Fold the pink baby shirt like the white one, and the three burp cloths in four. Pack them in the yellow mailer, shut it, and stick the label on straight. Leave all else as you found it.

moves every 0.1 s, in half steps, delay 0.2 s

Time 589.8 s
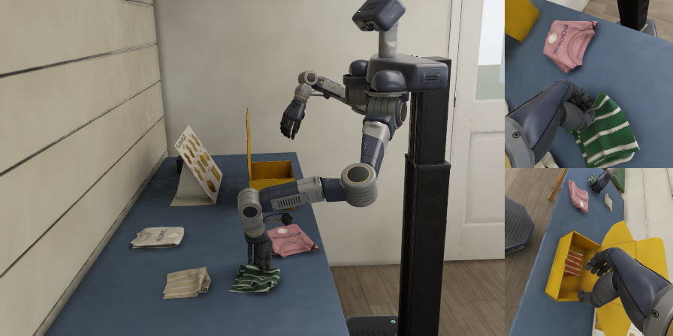C516 R543613753483595526459518410045t515517624i521576626m504577625r487577621l473579609e625591786 L503677575491596473472471408002t516458622i521441624m504439624r487442622l472441609e570606557

L501484497r500501500
L501476496
L501472496t500495498i499504499m500502499r500501500l500501500
L500472494
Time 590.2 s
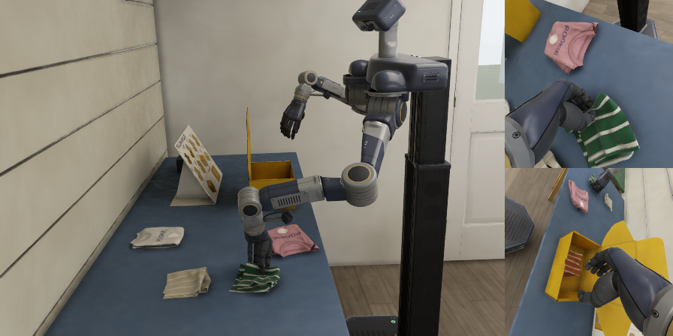C516 R543613753483595526459518410045t515517624i521576626m504577625r487577621l473579609e625591786 L503674575491596473472471408002t516458622i521442624m504440625r487443622l472442609e570605556

L500474494
L500474494
L501480496r500501500
hold
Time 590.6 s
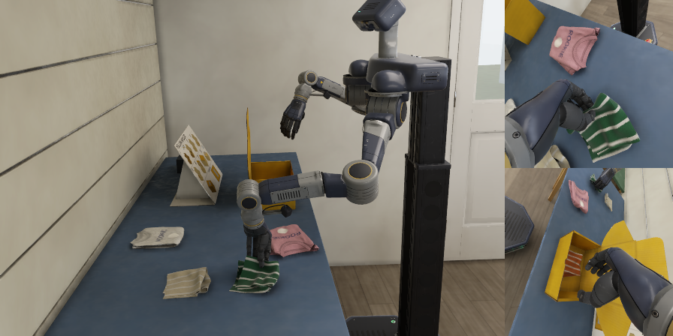C516 R543613753483595526459518410045t515517624i521576626m504577625r487577621l473579609e625591786 L502669574491596473472471408001t516458622i520442624m504441624r487444622l472443609e570603555

hold
hold
hold
L501470496502498499500e501496497
L501440491504494501500
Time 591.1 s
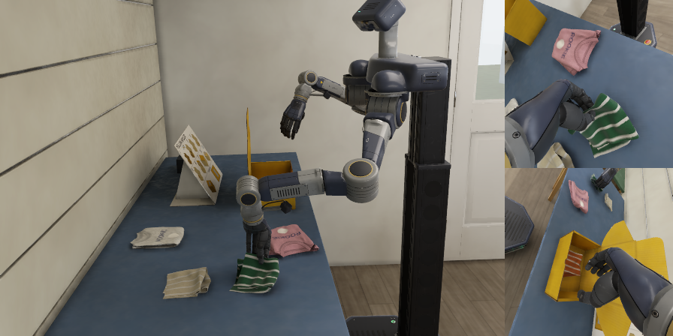C516 R543613753483595526459518410045t515517624i521576626m504577625r487577621l473579609e625591786 L502667573491596473472471408001t516458622i520442624m504441624r487444622l472443609e570602554

L501430491505494502500
L502430495505494502500
L504430501504492501500
L504432505503492501500
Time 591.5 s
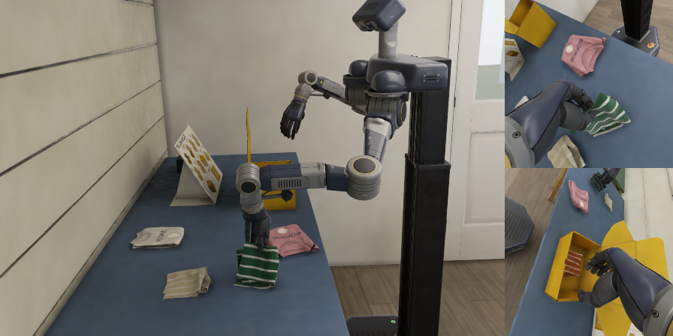C516 R543613753483595526459518410045t515517624i521576626m504577625r487577621l473579609e625591786 L502653572491597476476474406001t516458622i520442624m504441624r487444622l472443609e572598551

L506434511503494501500
L508434516504494501500
L510436524504494501500
L512438530505492502500
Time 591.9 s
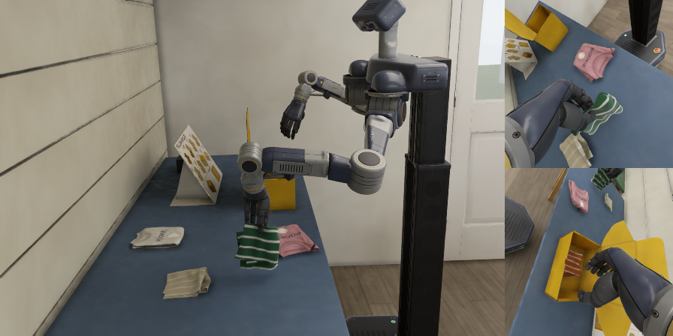C516 R543613753483595526459518410045t515517624i521576626m504577625r487577621l473579609e624591787 L503638574492597478481477405001t516458622i520442624m504441624r487444622l472443609e572593549

L512442536505492502500
L514448540504494501500
L514454548504494501500
L516460552504492501500
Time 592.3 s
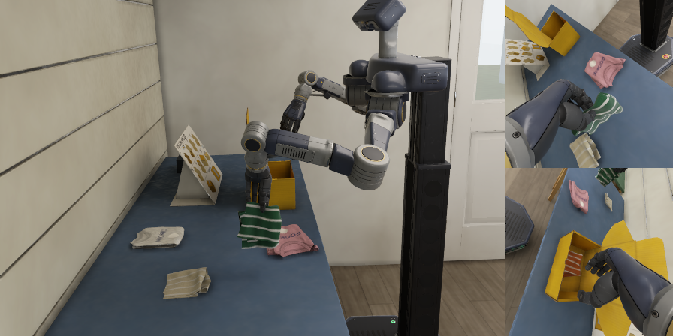C516 R543613753483595526459518410045t515517624i521576626m504577625r487577621l473579609e624591787 L506626582492598481487480403001t516458622i520442624m504441624r487444622l472443609e573590547

L517466555505492502500e495504504
L518472559505494502500e492508507
L520478563504494501500e490508508
L518484564504494501500
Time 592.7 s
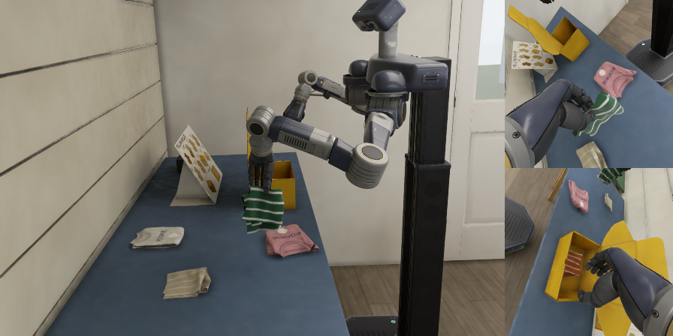C516 R543613753483595526459518410045t515517624i521576626m504577625r487577621l473579609e624591786 L509618594491598483492482402001t516458622i520442624m504441624r487444622l472443609e572591548

L516490564505494502500
L516494560505494502500
L513496538
L506498513502498499500
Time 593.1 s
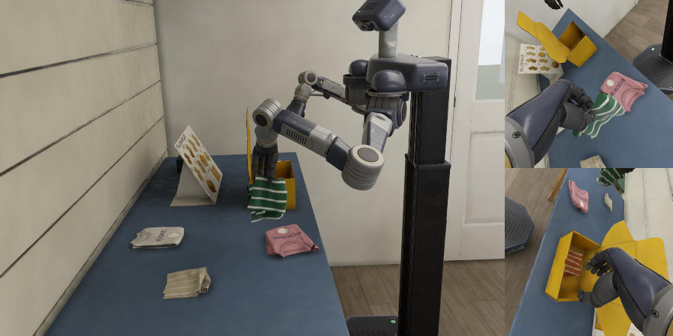C516 R543613753483595526459518410045t515517624i521576626m504577625r487577621l473579609e625591786 L512616608491599486497485401001t516458622i520442624m504441624r487444622l472443609e569592550

hold
L501500497
hold
hold
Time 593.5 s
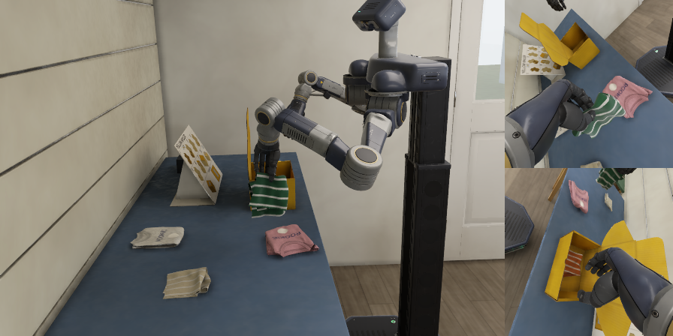C516 R543613753483595526459518410045t515517624i521576626m504577625r487577621l473579609e625591786 L513616610491599486498486401001t516458622i520442624m504441624r487444622l472443609e569592550

hold
L502500499
hold
hold
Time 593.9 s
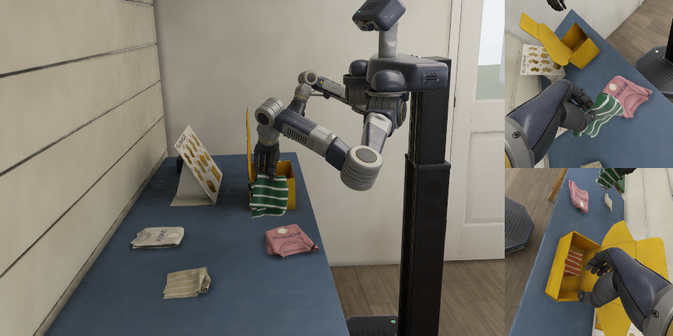C516 R543613753483595526459518410045t515517624i521576626m504577625r487577621l473579609e625591786 L513616610491599486498486401001t516458622i520442624m504441624r487444622l472443609e569592550

hold
hold
hold
hold
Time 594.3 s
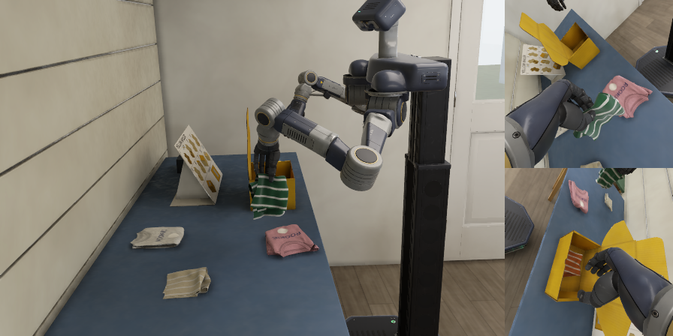C516 R543613753483595526459518410045t515517624i521576626m504577625r487577621l473579609e625591786 L513616610491599486498486401001t516458622i520442624m504441624r487444622l472443609e569592550

hold
hold
hold
hold
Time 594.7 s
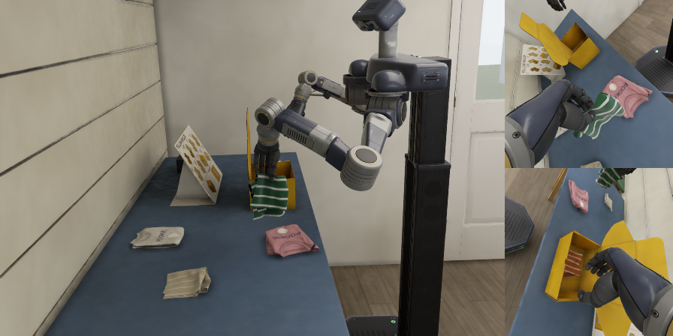C516 R543613753483595526459518410045t515517624i521576626m504577625r487577621l473579609e625591786 L513616610491599486498486401001t516458622i520442624m504441624r487444622l472443609e569592550

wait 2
B500499500
B499493500
B498482501
B496470501
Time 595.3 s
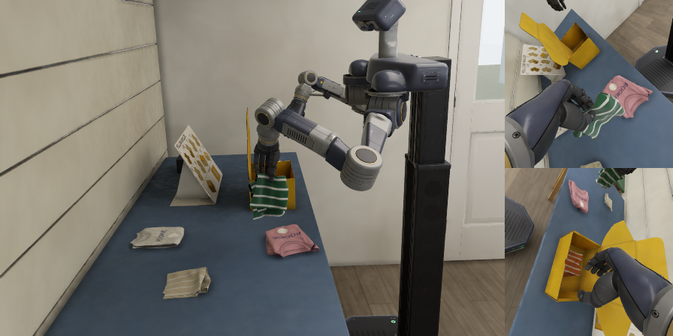C516 R543613753483595526459518410045t515517624i521576626m504577625r487577621l473579609e625591788 L513616610491599487498486401001t516458622i520442624m504441624r487444622l472443609e569592551

B495459501
L504496511 B494450501
B494444502
B493441502
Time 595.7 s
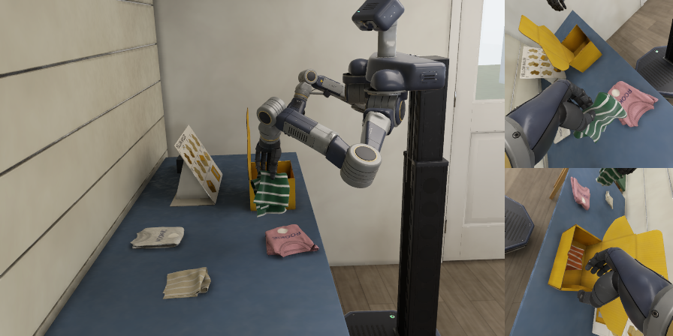C516 R545613767483595527459518410045t515517624i521576626m504577625r487577621l473579609e627591804 L515616624491599487498487401001t516458622i520442624m504441624r487444622l472443609e572592567

B493440502
B493441502
B493445502
B494452501
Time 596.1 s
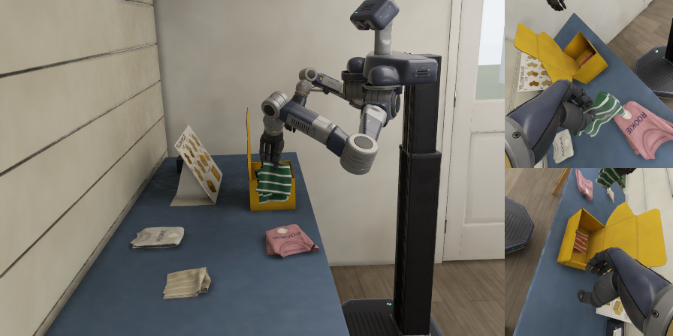C516 R548613793483595526460518410045t515517624i521576626m504577625r487577621l473579609e630591830 L519616650491599486499486401001t516458622i520442624m504441624r487444622l472443609e577592593

B495461501
B497471501
B498483501
hold
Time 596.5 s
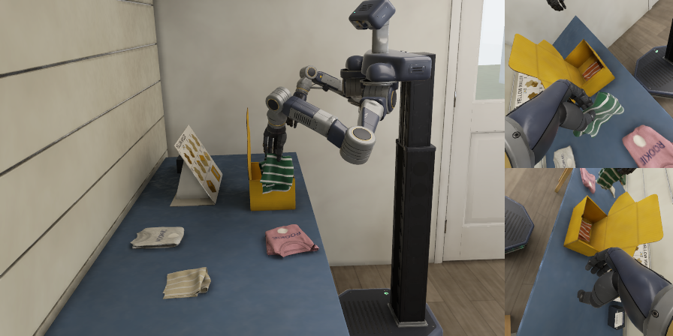C516 R551614813483595526460517410045t515517624i521576626m504577625r487577621l473579609e632591848 L522616670491599486499486401001t516458622i520442624m504441624r487444622l472443609e580592611

hold
hold
hold
hold
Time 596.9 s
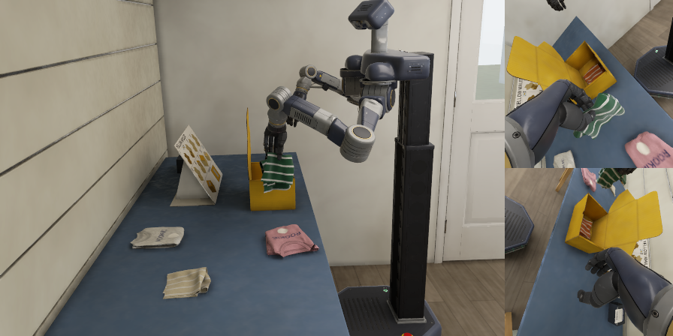C516 R551613814483595526461518410045t515517624i521576626m504577625r487577621l473579609e632591850 L522616671492599486499486401001t516458622i520442624m504441624r487444622l472443609e580592612

hold
hold
hold
hold
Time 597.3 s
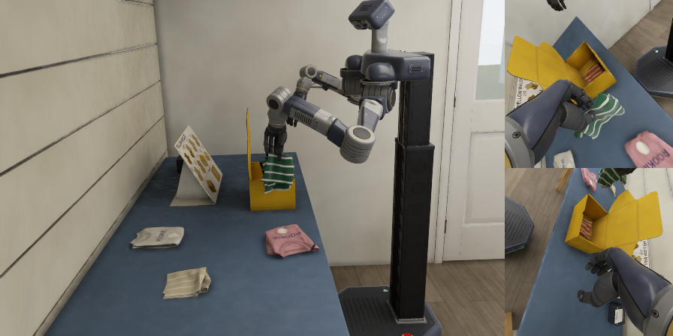C516 R551613815483595526460518410045t515517624i521576626m504577625r487577621l473579609e632591850 L522616672491599486499486401001t516458622i520442624m504441624r487444622l472443609e580592612

hold
hold
hold
hold
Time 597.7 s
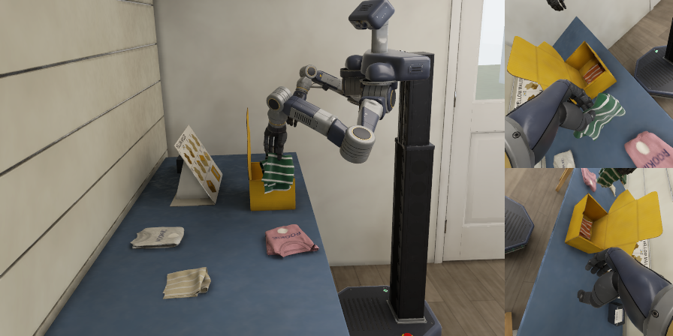C516 R551613815483595526460518410045t515517624i521576626m504577625r487577621l473579609e632591850 L522616671491599486499486401001t516458622i520442624m504441624r487444622l472443609e580592612

hold
hold
hold
hold
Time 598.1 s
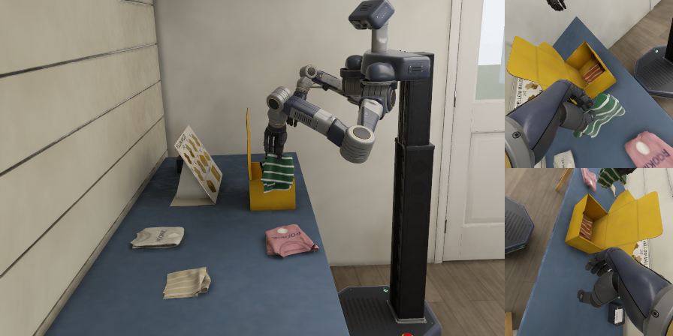C516 R551613815483595526460518410045t515517624i521576626m504577625r487577621l473579609e632591850 L522616671491599486499486401001t516458622i520442624m504441624r487444622l472443609e580592612

hold
hold
hold
hold
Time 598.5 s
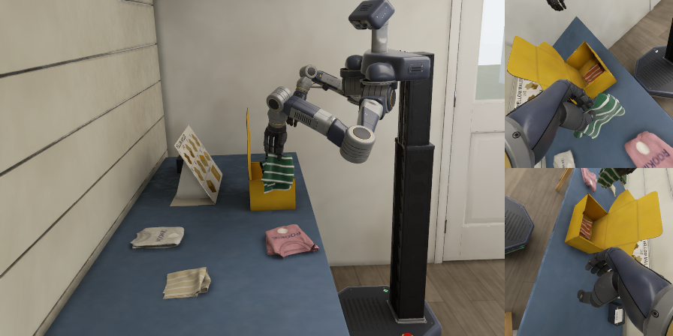C516 R551613815483595526460518410045t515517624i521576626m504577625r487577621l473579609e632591850 L522616671491599486499486401001t516458622i520442624m504441624r487444622l472443609e580592612

L500494538
L497490577498500501500
L496490594
L496492594498502501500
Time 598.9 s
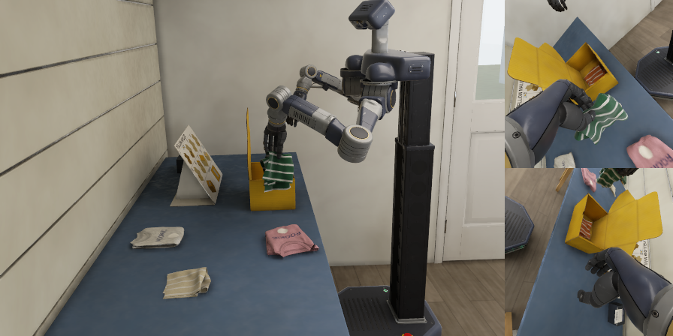C516 R551613815483595526460518410045t515517624i521576626m504577625r487577621l473579609e632591850 L522615679491599486499486401001t516458622i520442624m504441624r487444622l472443609e575591614

L498494592
L497496590498500501500
L497500590
L497502590e444494559
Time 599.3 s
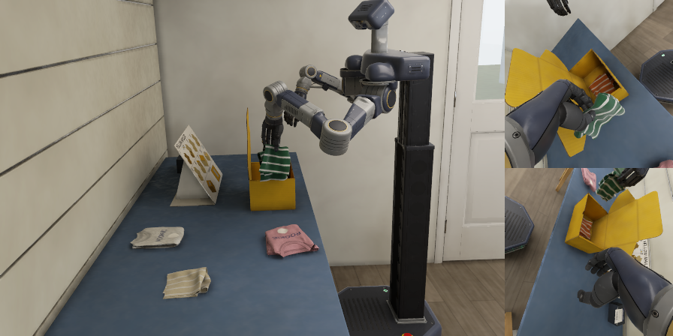C516 R551613815483595526460518410045t515517624i521576626m504577625r487577621l473579609e632591850 L521614697491598484499484401001t516458622i520442624m504441624r487444622l472443609e565588620

L495504589500502500500
L494506582498502501500
L499506551
hold
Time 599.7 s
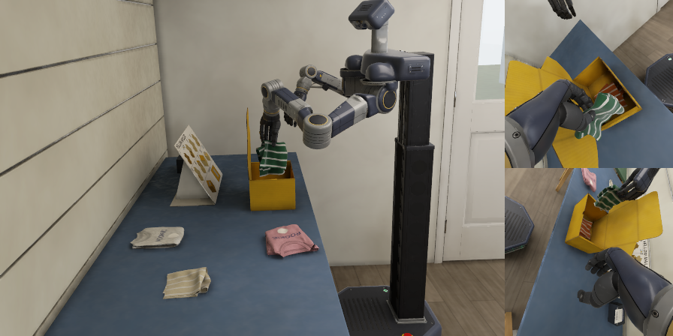C516 R551613815483595526460518410045t515517624i521576626m504577625r487577621l473579609e632591849 L519615719492598482498482402001t516458622i520442624m504441624r487444622l472443609e550584636

L503498497
hold
hold
hold
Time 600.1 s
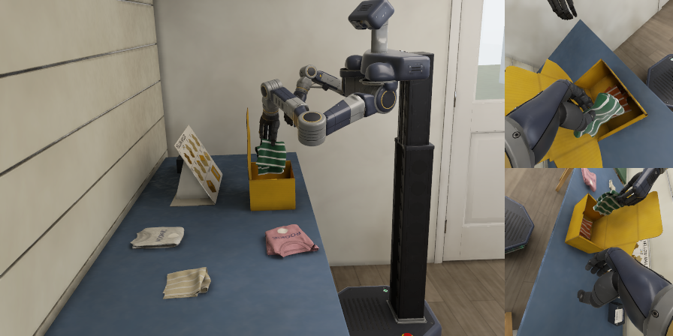C516 R551613815483595526460518410045t515517624i521576626m504577625r487577621l473579609e632591849 L519615722491598483498482402001t516458622i520442624m504441624r487444622l472443609e549584638

hold
hold
hold
hold
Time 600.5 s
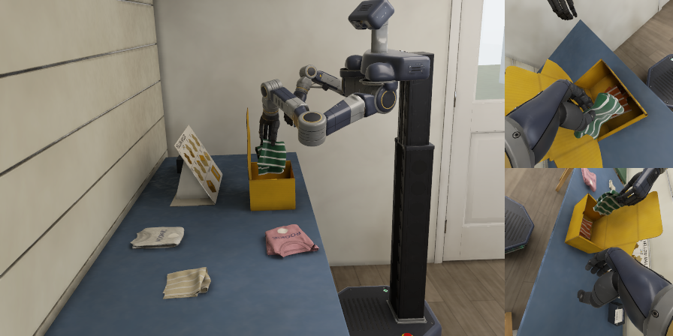C516 R551613815483595526460518410045t515517624i521576626m504577625r487577621l473579609e632591849 L519615722491598483498482402001t516458622i520442624m504441624r487444622l472443609e549584638

hold
hold
hold
hold
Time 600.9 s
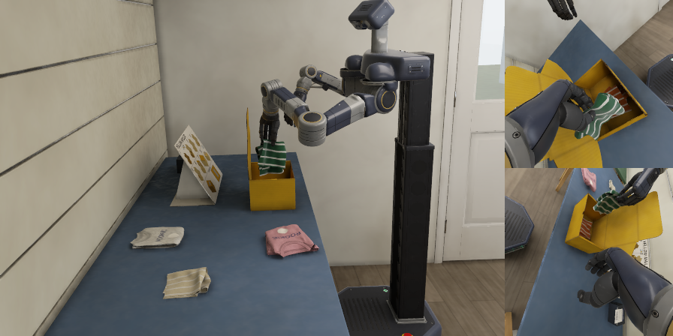C516 R551613815483595526460518410045t515517624i521576626m504577625r487577621l473579609e632591849 L519615722491598483498482402001t516458622i520442624m504441624r487444622l472443609e549584638

hold
hold
hold
hold
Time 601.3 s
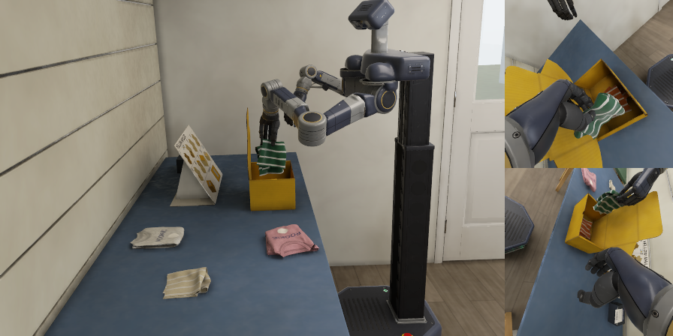C516 R551613815483595526460518410045t515517624i521576626m504577625r487577621l473579609e632591849 L519615722491598483498482402001t516458622i520442624m504441624r487444622l472443609e549584638

hold
hold
L501534496499498492500
L498568494497496484500
L498582494496496482500
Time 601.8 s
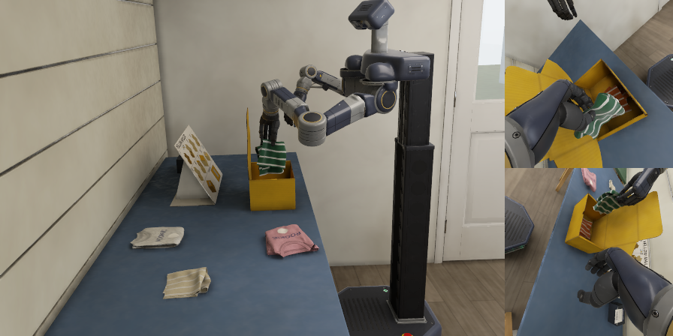C516 R551613815483595526460518410045t515517624i521576626m504577625r487577621l473579609e632591849 L519616722492598483498482402001t516458622i520442624m504441624r487444622l472443609e549585638

L498580494495496485500
L501570489493498492500
L501560485490500497500
L502556482489500499500
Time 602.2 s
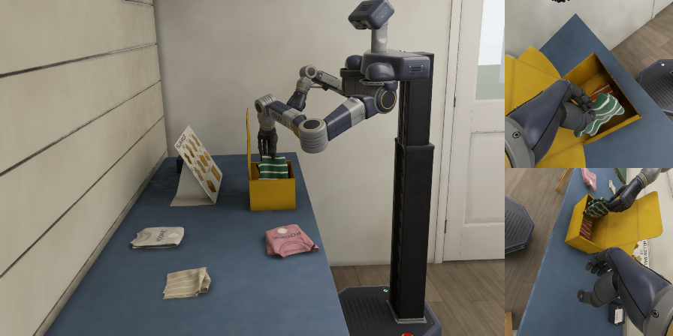C516 R551613815483595526460518410045t515517624i521576626m504577625r487577621l473579609e632591849 L519632721504598479498480402001t516458622i520442624m504441624r487444622l472443609e550591639

L503552484488500502500
L503542497488500502500
L501528510488500502500
L501516521488500502500
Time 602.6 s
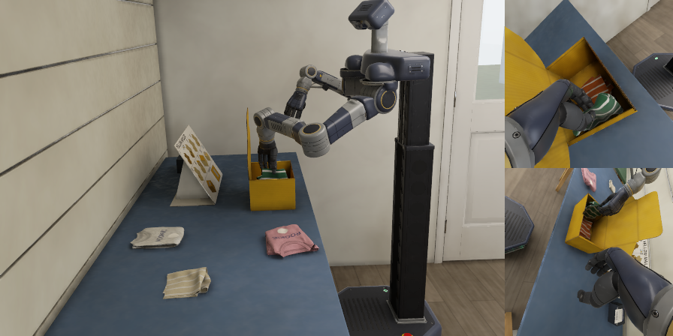C516 R551613815483595526460518410045t515517624i521576626m504577625r487577621l473579609e632591849 L519645717505596471498472404001t516458622i520442624m504441624r487444622l472443609e551594640

L503510528490500501500
L504508530491502503500
L503510528491502503500
L504516530491502503500
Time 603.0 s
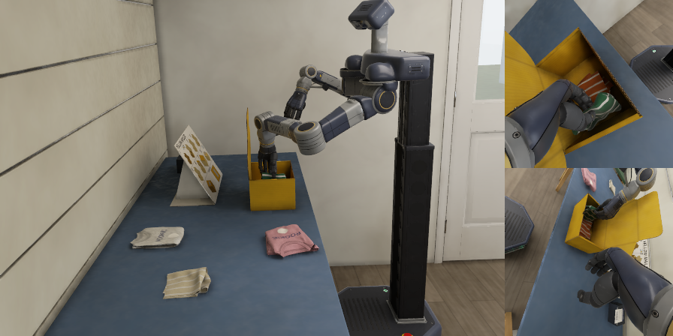C516 R551613815483595526460518410045t515517624i521576626m504577625r487577621l473579609e632591849 L519649721504593463498463407001t516458622i520442624m504441624r487444622l472443609e547593647

L503522533493502504500
L504522535493502504500
L503524533491502505500
L503528533491502505500
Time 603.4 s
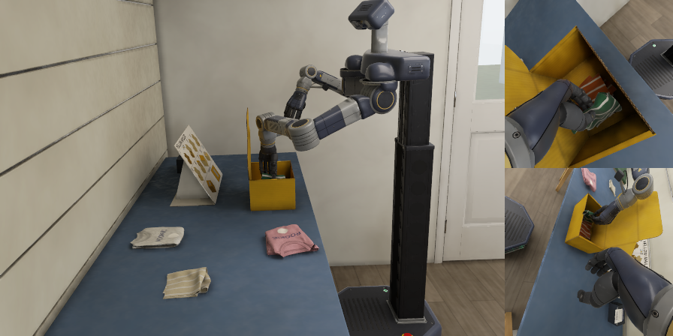C516 R551613815483595526460518410045t515517624i521576626m504577625r487577621l473579609e632591849 L519654729501590456498456410001t516458622i520442624m504441624r487444622l472443609e543593658

L504532535491502505500
L504532537491502505500
L504532537493502504500
L503530533495502504500
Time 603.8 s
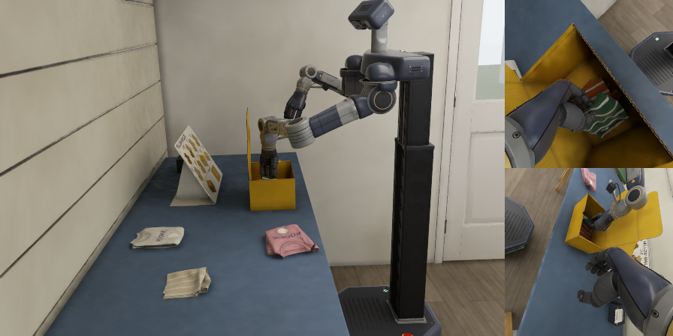C516 R551613815483595526460518410045t515517624i521576626m504577625r487577621l473579609e632591849 L519660737497586449498449414001t516458622i520442624m504441624r487444622l472443609e541593669

L503528528495502504500
L503526528497502503500
L503524527497502503500
L503514514
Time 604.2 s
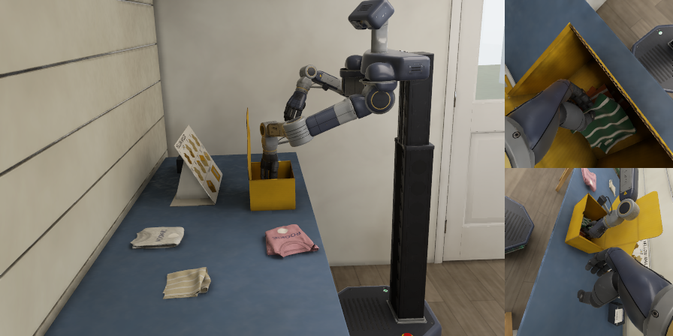C516 R551613815483595526460518410045t515517624i521576626m504577625r487577621l473579609e632591850 L519667744495584445498445416001t516458622i520442624m504441624r487444622l472443609e541595679

L503504503
hold
hold
hold
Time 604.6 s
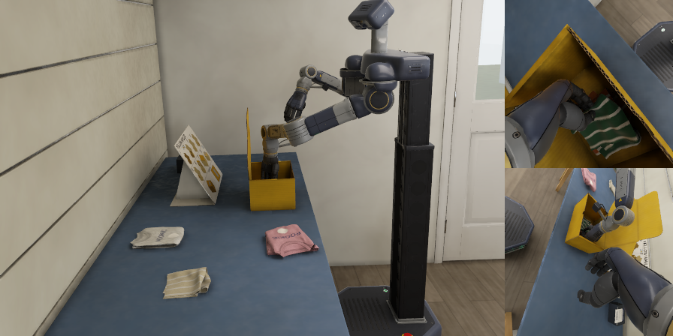C516 R551613815483595526460518410045t515517624i521576626m504577625r487577621l473579609e632591850 L519670747493583444498444417001t516458622i520442624m504441624r487444622l472443609e542595682

L501500497513500500500
L501502497527498497500
L501502496531498498500
L502502495531500498500
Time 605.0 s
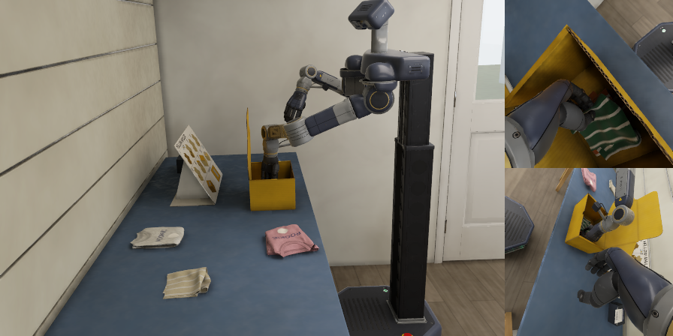C516 R551613815483595526460518410045t515517624i521576626m504577625r487577621l473579609e632591850 L519670747494586450498449414001t516458622i520442624m504441624r487444622l472443609e542597676

L502502495531500498500
L501502497529498498500
L501500497525498498500t500499500i500502499m500501500r500499500l500498500
L502498499520500495500t499507502i501497501m500497501r500494500l500494500
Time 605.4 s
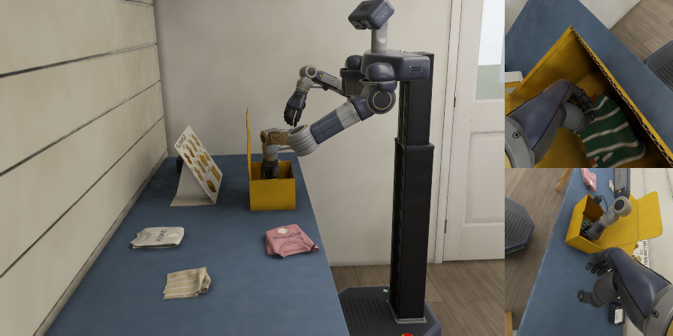C516 R551613815483595526461518410045t515517624i521576626m504577625r487577621l473579609e632591849 L519671747496596471498471404001t516458622i520442624m504441624r487444622l472443609e546603665

L501498502511500496500t499513503i501494501m500495501r500492499l500492500
L501498504t499512502r500493499l500493500
L501500504t500510501i500493500m500494500r500493500l500493500
L501500504t500504500i500497500m500498500r500497500l500497500
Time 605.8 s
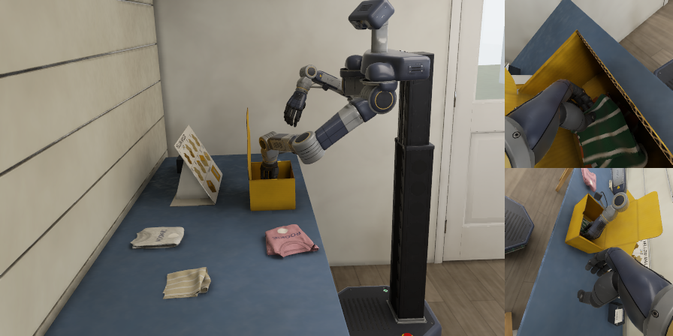C516 R551613815483595526460518410045t515517624i521576626m504577625r487577621l473579609e632591849 L519671748498598483498483402014t515466624i521438625m504437625r487438621l472436609e548606662

L501498504t500506500i500495500m500495500r500494500l500494500
L503496503503500501500t500504500l500496500
L503492508510500499500
L501484510516500497500
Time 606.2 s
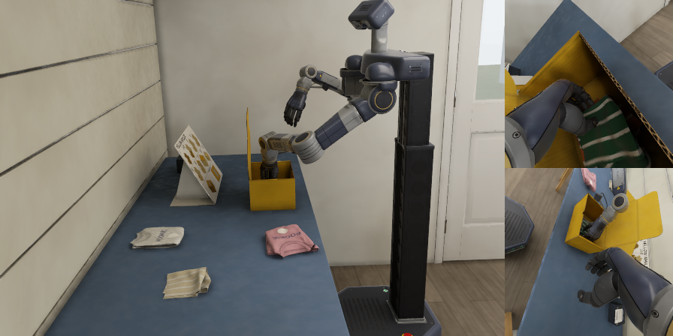C516 R551613815483595526460518410045t515517624i521576626m504577625r487577621l473579609e632591849 L519671750498598483498483402027t515474624i521432625m504432625r487432621l472430609e548606663

L500474506512500498500
L502464499
L503460497502500499500
L503458497t500503500i500497500m500497500r500498500l500497500
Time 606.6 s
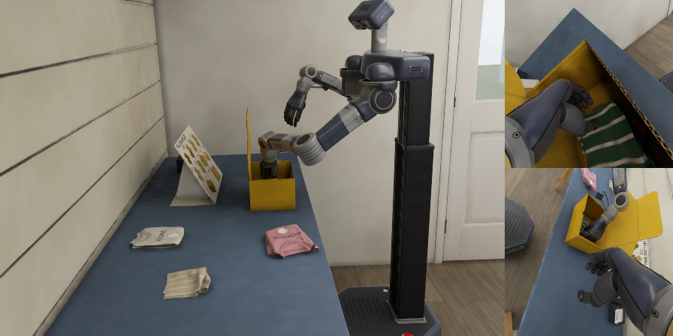C516 R551613815483595526460518410045t515517624i521576626m504577625r487577621l473579609e632591849 L519667752500600491498491400030t515476624i521431625m504430625r487429621l472428609e549606661

L504446492500498500500
L502432487t500503500i500497500m500497500r500497500l500497500
L503430478500498500500t500503500i500497500m500497500r500497500l500497500
L503432472t500504500i500497500m500497500r500496500l500497500e497480478
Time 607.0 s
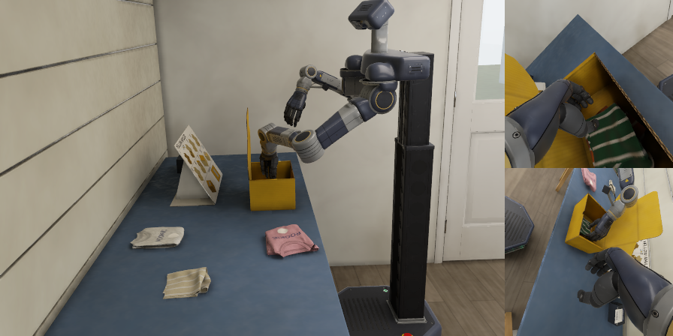C516 R551613815483595526460518410045t515517624i521576626m504577625r487577621l473579609e632591849 L520656751500600491499491400035t515478624i521428625m504428625r487428621l472425609e547602658

L503434467499498498500t500504500i500496500m500496500r500496500l500496500
L505436460499496498500
L505442452t501504500i500496500m500496500r500496500l500496500
L505454447500498500500
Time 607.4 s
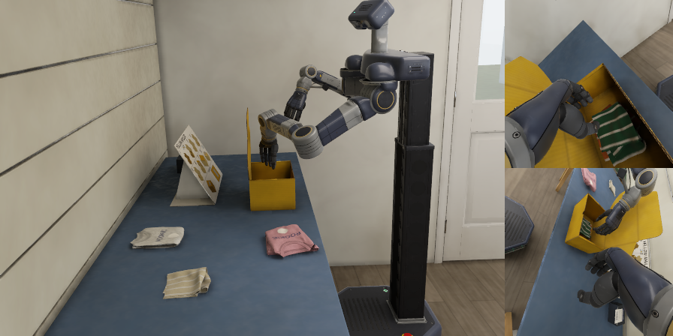C516 R551613815483595526460518410045t515517624i521576626m504577625r487577621l473579609e632591849 L520641745500600491500491400043t514482624i521424625m504424625r487423621l472421609e547597651

L505474465r500498500
Lt500501500
L502498499
hold
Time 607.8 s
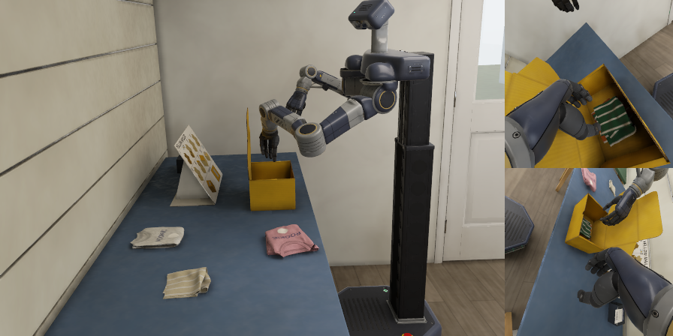C516 R551613815483595526460518410045t515517624i521576626m504577625r487577621l473579609e632591849 L521633736500600492502492400049t515485624i521421625m504421626r487420621l472418609e548595645

hold
hold
L502498461t500501500i500499500m500499500r500499500l500499500
L502496427498498501500t500502500i500498500m500498500r500498500l500498500
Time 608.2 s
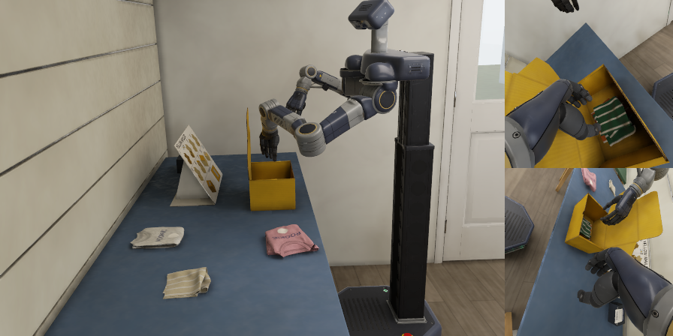C516 R551613815483595526460518410045t515517624i521576626m504577625r487577621l473579609e632591849 L520633737500600491502491400050t515486624i521421625m504421626r487420621l472418609e548595646

L502496415498496501500
L502498415500496500500t500502500i500498500m500498500r500498500l500498500
L503500416499496498500t500502500
L502500419497496499500t500502500i500498500m500498500r500498500l500498500
